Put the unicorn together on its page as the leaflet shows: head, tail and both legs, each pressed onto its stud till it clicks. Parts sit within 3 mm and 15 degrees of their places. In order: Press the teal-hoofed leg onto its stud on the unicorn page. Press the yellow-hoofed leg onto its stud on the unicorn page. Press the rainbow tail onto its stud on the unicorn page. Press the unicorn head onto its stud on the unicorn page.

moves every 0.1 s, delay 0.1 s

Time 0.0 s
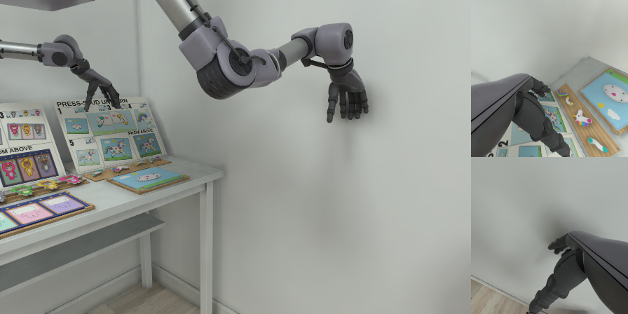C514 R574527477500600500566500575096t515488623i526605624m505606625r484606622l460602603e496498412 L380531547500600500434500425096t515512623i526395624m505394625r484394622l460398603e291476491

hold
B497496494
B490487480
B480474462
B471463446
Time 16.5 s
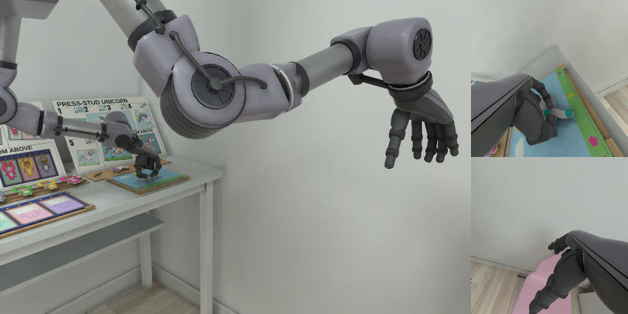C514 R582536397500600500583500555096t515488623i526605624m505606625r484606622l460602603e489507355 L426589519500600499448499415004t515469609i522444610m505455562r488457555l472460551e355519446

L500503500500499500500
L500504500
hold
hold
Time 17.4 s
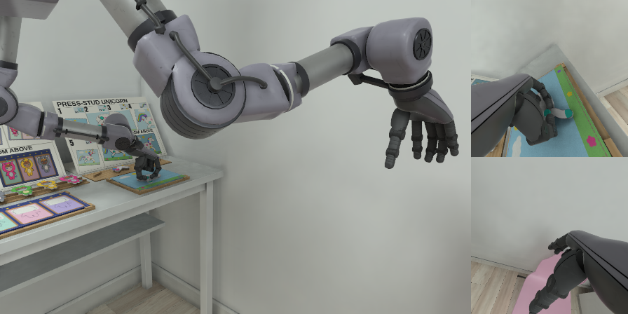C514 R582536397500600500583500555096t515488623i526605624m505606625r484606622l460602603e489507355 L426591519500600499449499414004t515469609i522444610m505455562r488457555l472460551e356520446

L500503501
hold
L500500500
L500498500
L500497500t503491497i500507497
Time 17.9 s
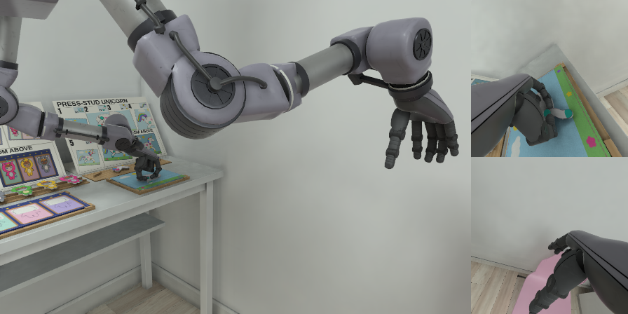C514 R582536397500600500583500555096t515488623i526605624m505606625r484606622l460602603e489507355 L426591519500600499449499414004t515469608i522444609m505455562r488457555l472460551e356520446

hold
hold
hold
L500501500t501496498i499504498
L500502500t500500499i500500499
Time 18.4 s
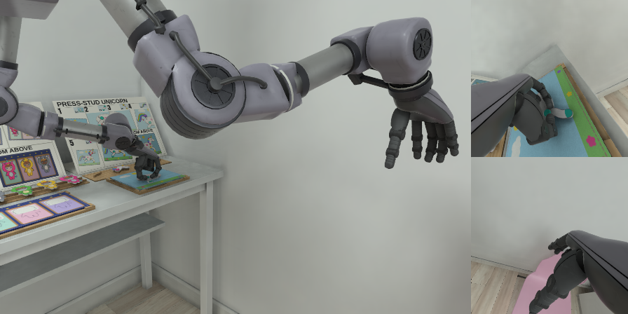C514 R582536397500600500583500555096t515488623i526605624m505606625r484606622l460602603e489507355 L426590519500600499449499414004t515468609i522444610m505455562r488457555l472460551e356520446

Lt500501500i500499500
L500498501t500501500
L499486502500499500500t500502500i500498500
L497476504500496500500t500502500i500498500
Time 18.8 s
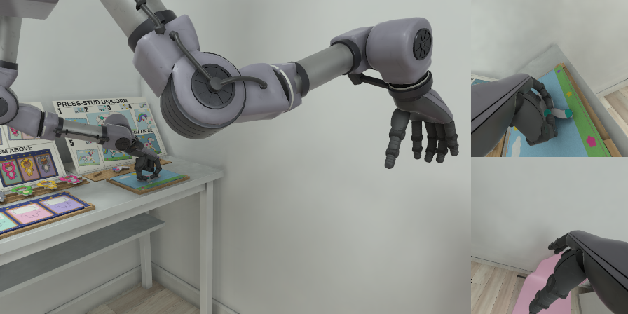C514 R582536397500600500583500555096t515488623i526605624m505606625r484606622l460602603e489507355 L426591519500600499449499414005t515469609i522443610m505455562r488457555l472460551e356520446

L494480511500486500500t500505500i500493500m500501504r500502503l500501503
L490491518500475500500t500507501i501491500m500501506r500503506l500501504
L489497523500469500500t501505500i501492500r500502507l500501504
L488499524500468501500t501502500m500500506r500502506l500501505
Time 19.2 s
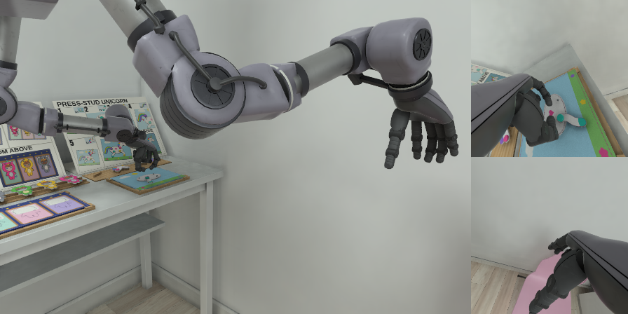C514 R582536397500600500583500555096t515488623i526605624m505606625r484606622l460602603e489507355 L424584523501600499465499406012t515474609i522437610m505456565r488459558l473461553e355520447

L488500525500467501500t500499499m500500506r500500505
L488500526501467501500l500501504
L487500525501468501500m500500503r500500502
L487500525501468501500
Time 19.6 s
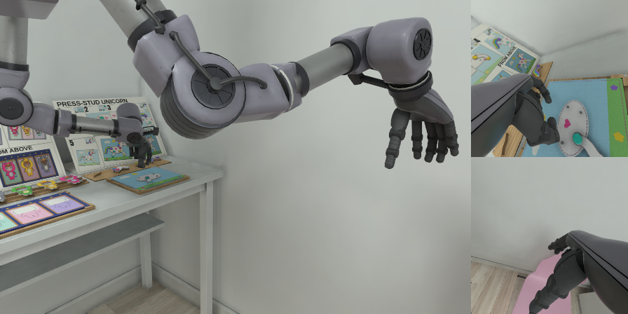C514 R582536397500600500583500555096t515488623i526605624m505606625r484606622l460602603e489507355 L419583533501600499511499401016t515475608i523433610m505456573r489460565l473462558e361521455

L487500525500467501500
L488500525500467501500
L488500525500468501500
L487500525500467501500
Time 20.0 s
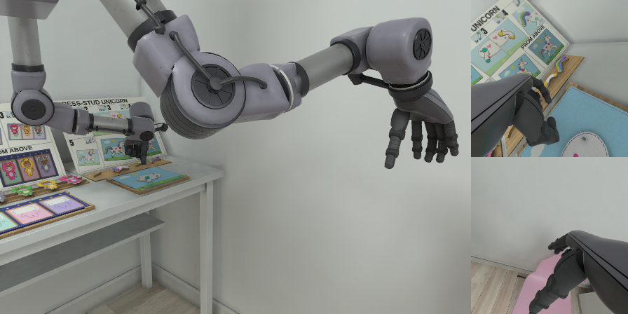C514 R582536397500600500583500555096t515488623i526605624m505606625r484606622l460602603e489507355 L414583542501600500548499413015t515475608i523433610m505456574r489460566l473462560e369522465

L487500526500467500500
L487500526500467500500
L487500525500468501500
L487499524500468501500
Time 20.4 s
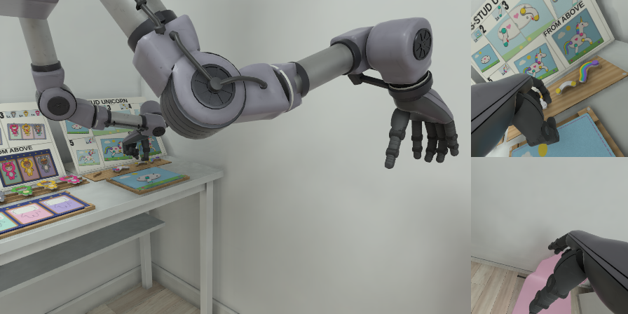C514 R582536397500600500583500555096t515488623i526605624m505606625r484606622l460602603e489507355 L408584554501600500586499448015t515475608i523433610m505456574r489460566l473462560e377520479

L488499525500468500500
L488500524500469500500
L490507519499476501500
L493512513499483501500
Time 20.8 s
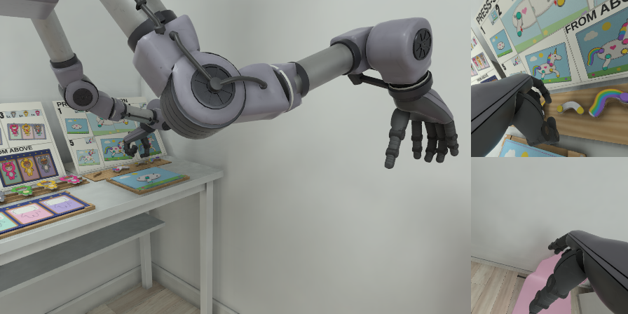C514 R582536397500600500583500555096t515488623i526605624m505606625r484606622l460602603e489507355 L403584564501600501600499491015t515475608i523433610m505456574r489460566l473462560e386513494

L497510506500491500500
hold
L499501499500500500500
hold
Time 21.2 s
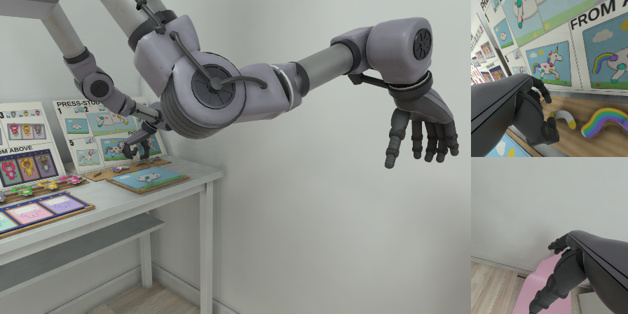C514 R582536397500600500583500555096t515488623i526605624m505606625r484606622l460602603e489507355 L401587567500600500600500507015t515475608i523433610m505456574r489460566l473462560e393509501

hold
hold
L500505501500499500500
L500510501500498500500
L501511501500498500500
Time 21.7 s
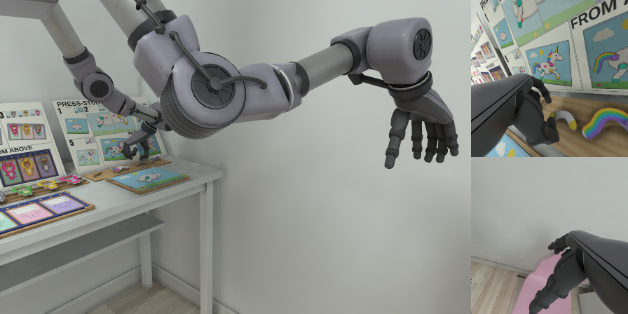C514 R582536397500600500583500555096t515488623i526605624m505606625r484606622l460602603e489507355 L401587567500600500600500507015t515475608i523433610m505456574r489460566l473462560e394508501

L501509500
L500505500
hold
hold
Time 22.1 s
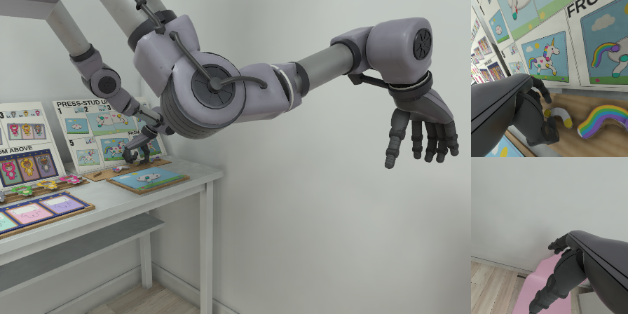C514 R582536397500600500583500555096t515488623i526605624m505606625r484606622l460602603e489507355 L401591567500600500600500509015t515475608i523433610m505456574r489460566l473462560e398506503

Lt501499500i500502500
Lt500495500i499505500
hold
Lt500496500i499505500
Li499505500
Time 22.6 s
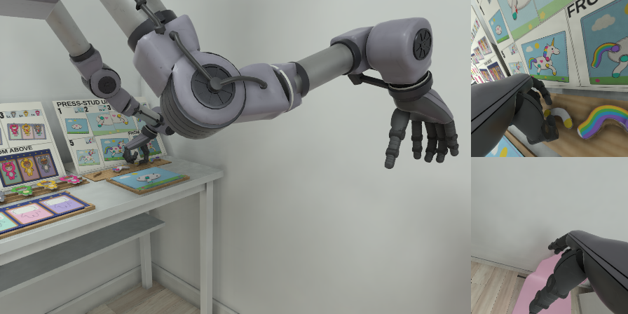C514 R582536397500600500583500555096t515488623i526605624m505606625r484606622l460602603e489507355 L401591567500600500600500509009t515471608i522437610m505456574r489460566l473462560e398506502

Lt500499500i499505500
Lt500498500i499506500
Lt500497500i499506499
Lt500496500i499506499
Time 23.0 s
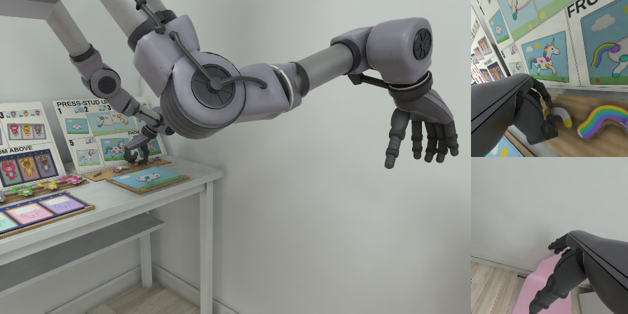C514 R582536397500600500583500555096t515488623i526605624m505606625r484606622l460602603e489507355 L401591567500600500600500509005t515469608i522442610m505456574r489460566l473462560e398506502

Lt501499499i500502498
Lt501497498i500504497m500500499r500500499l500500499
Lt501494497i499506496m500500497r500500497l500500497
Lt501493497i499507496
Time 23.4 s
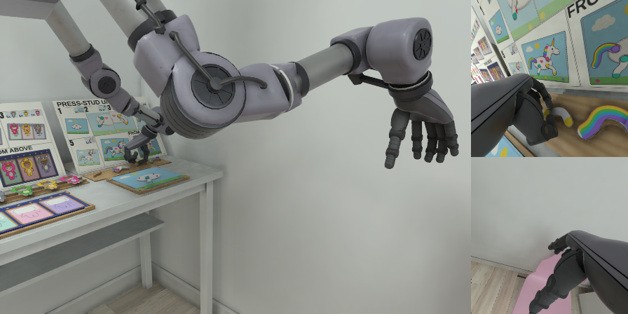C514 R582536397500600500583500555096t515488623i526605624m505606625r484606622l460602603e489507355 L401591567500600500600500509004t515469609i522444610m505456573r489460565l473462559e398506502

L500497500t501492497m500500497r500500497
L500493500i499508496m500500497r500500497l500500498
L500490500m500500497l500500498
L499489500t502491497m500500497r500500497l500500498
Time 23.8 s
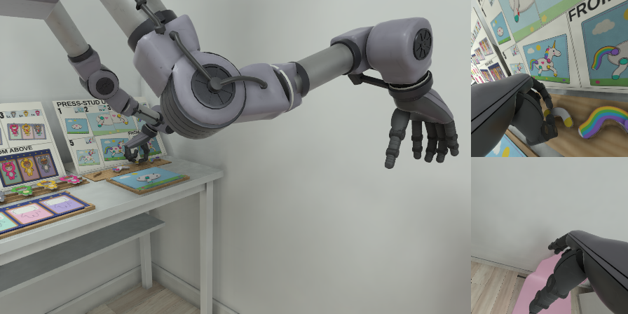C514 R582536397500600500583500555096t515488623i526605624m505606625r484606622l460602603e489507355 L401590567500600500600500509004t515469609i522444610m505456569r489460561l473462556e397507502

L500492500m500500497r500499497l500500498
hold
Lm500500497r500499498l500499498
hold
Lm500500497r500499498l500499498
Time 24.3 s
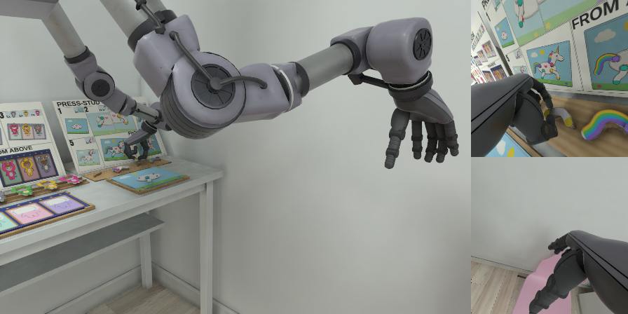C514 R582536397500600500583500555096t515488623i526605624m505606625r484606622l460602603e489507355 L401587567500600500600500509004t515469609i522444610m505456565r488459558l473462553e394508501

hold
L505499494500504500500
L513497484500511500500m500499499r500499499l500499499
L520496474500517500500
L521495471500518500500
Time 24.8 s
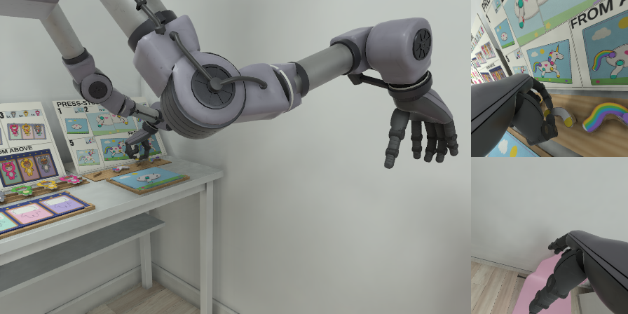C514 R582536397500600500583500555096t515488623i526605624m505606625r484606622l460602603e489507355 L404586565500600500600500502004t515469609i522444610m505456563r488458556l472461551e392511498

L522495472500519500500
L522496473500519500500
L522497473500519500500
L522498472500519500500
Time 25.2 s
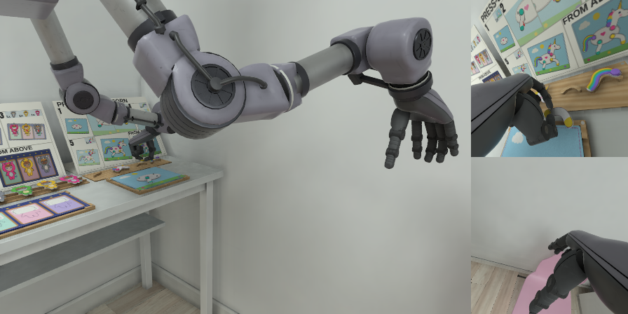C514 R582536397500600500583500555096t515488623i526605624m505606625r484606622l460602603e489507355 L412584553500600500597500476004t515469609i522444610m505455562r488457555l472460551e388517484

L522500472500519500500
L522501473500518500500
L522502473500518500500
L523502472500519500500
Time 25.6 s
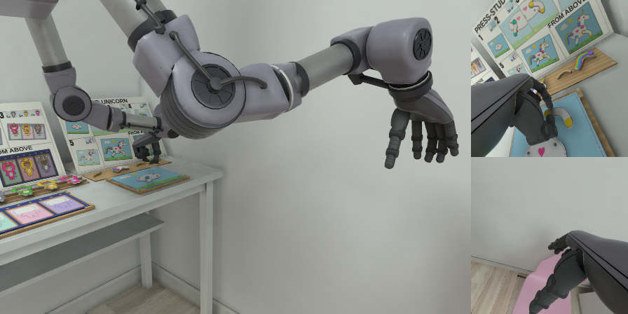C514 R582536397500600500583500555096t515488623i526605624m505606625r484606622l460602603e489507355 L420584543500600500589500454004t515469609i522444610m505455562r488457555l472460551e388521471

L521504474500518500500
L519505477500516499500
L514508483500512499500
L507512491500506500500
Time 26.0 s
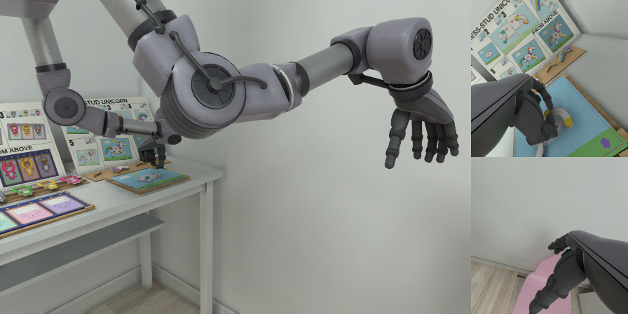C514 R582536397500600500583500555096t515488623i526605624m505606625r484606622l460602603e489507355 L430585532500600500573500431004t515469609i522444610m505455562r488457555l472460551e390522459

L501512497500502500500
L500506500
hold
hold
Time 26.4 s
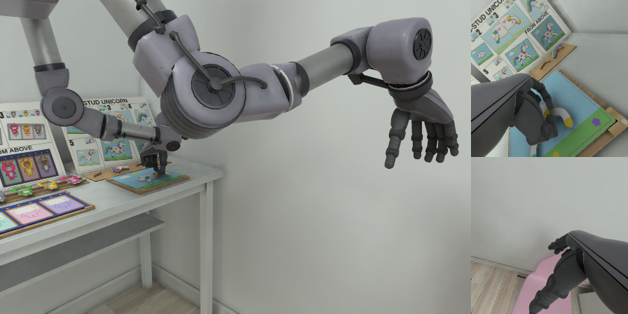C514 R582536397500600500583500555096t515488623i526605624m505606625r484606622l460602603e489507355 L432589529500600500568500427004t515469609i522444610m505455562r488457555l472460551e390522457

hold
L500501500
L501502499
L501503500
L501503500
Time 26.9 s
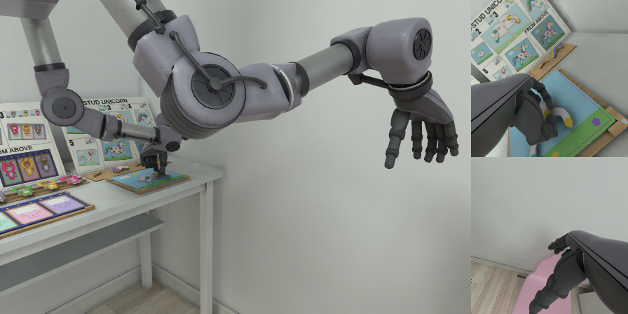C514 R582536397500600500583500555096t515488623i526605624m505606625r484606622l460602603e489507355 L432589529500600500569500427004t515469609i522444610m505455562r488457555l472460551e390522457

hold
L500501500
hold
hold
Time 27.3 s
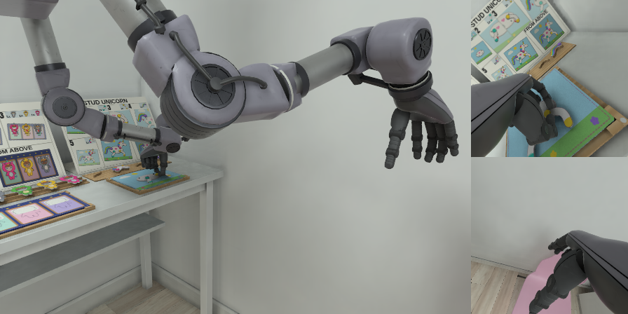C514 R582536397500600500583500555096t515488623i526605624m505606625r484606622l460602603e489507355 L432590529500600500569500427004t515469609i522444610m505455562r488457555l472460551e391522457

L500501500
L500502500
L500503500
L500503500
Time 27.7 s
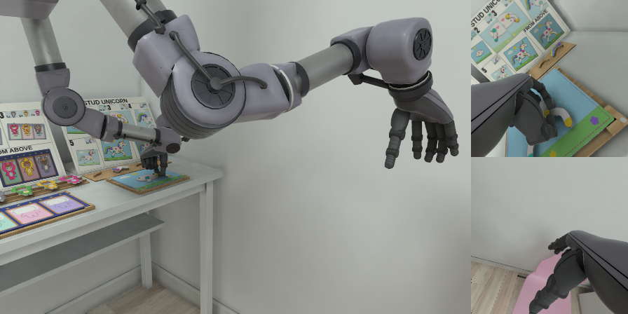C514 R582536397500600500583500555096t515488623i526605624m505606625r484606622l460602603e489507355 L432591529500600500569500427004t515469609i522444610m505455562r488457555l472460551e391522457

L500503500
hold
L500500500
L500498500
L500498500
hold
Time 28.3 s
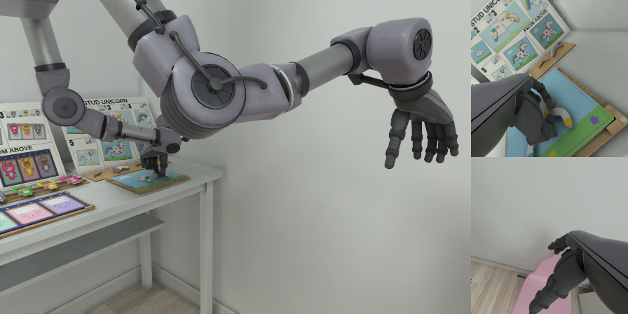C514 R582536397500600500583500555096t515488623i526605624m505606625r484606622l460602603e489507355 L432591529500600500569500427004t515469609i522444611m505455562r488457555l472460551e391522457

hold
Lt502494497i500506497
L500501500t501498499i500502499
Lt500501500i500499500
L500498501
L499486504t500501500i500498500
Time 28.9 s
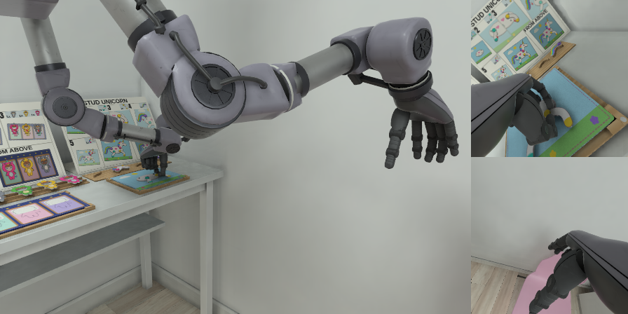C514 R582536397500600500583500555096t515488623i526605624m505606625r484606622l460602603e489507355 L432591529500600500569500427004t515469609i522444611m505455562r488457555l472460551e391522457

L497476510500501500500t500502500i500497500m500500501r500500501l500500501
L492480527500505500500t500504500i500493500m500501505r500502504l500501504
L487491543500509500500t500507500i501491499m500502507r500501505
L484498555500511500500i501492499m500502507r500501505l500501505
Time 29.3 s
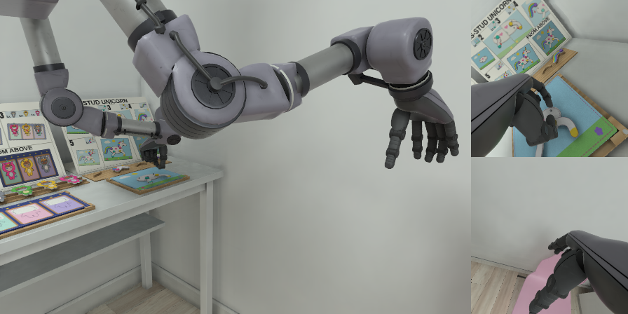C514 R582535396500600500583500555096t515488623i526605624m505606625r484606622l460602603e489507355 L431584533500600500567500425008t515471609i522441611m505455563r488458557l472460552e388522460

L484499557500512500500t501503499m500500506r500501506l500501504
L484499557500512500500t501500500m500500505r500501505l500501504
L484499554501511500500t501498500r500501504
L484500554501511500500m500500502
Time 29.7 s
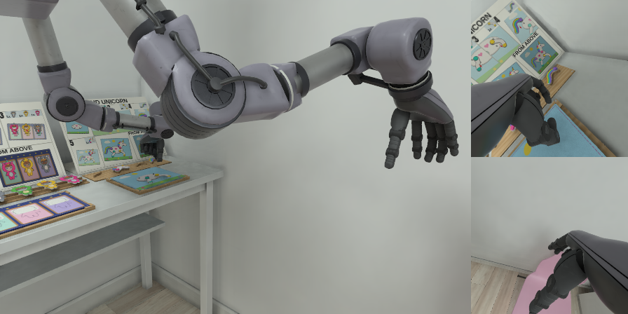C514 R582536397500600500583500555096t515488623i526605624m505606625r484606622l460602603e489507355 L425583553500600500555500417016t515476608i523433610m505457571r489459563l473462557e383520476

L484500555500511500500l500500501
L485499556500511500500
L485500553501511499500
L488507542501509499500
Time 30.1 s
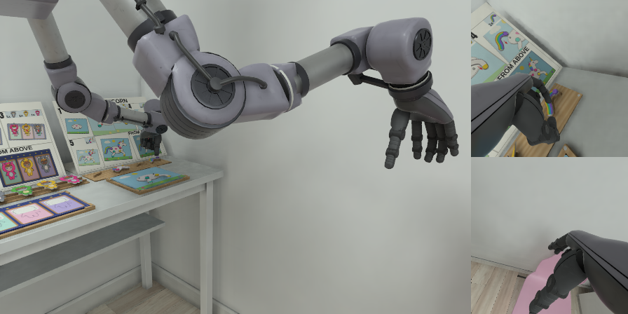C514 R582536397500600500583500555096t515488623i526605624m505606625r484606622l460602603e489507355 L418583579500600499540499408015t516474609i523433610m505457574r489460566l473462559e381515492

L491512529501506500500
L497510514500503500500
L499505505
hold
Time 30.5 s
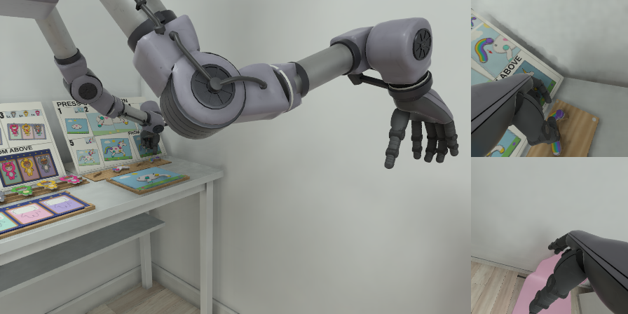C514 R582536397500600500583500555096t515488623i526605624m505606625r484606622l460602603e489507355 L414587592500600499531499405015t516474609i523433610m505457574r489460566l473462560e385510501

hold
hold
hold
hold
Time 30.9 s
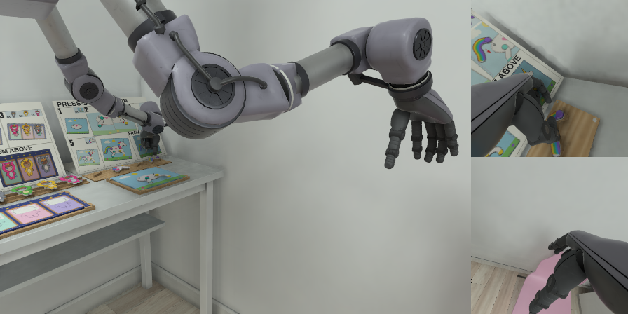C514 R582536397500600500583500555096t515488623i526605624m505606625r484606622l460602603e489507355 L414587592500600500531500405015t516474609i523433610m505457574r489460566l473462560e386509501

L501501499
hold
L501500500
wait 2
L500505500
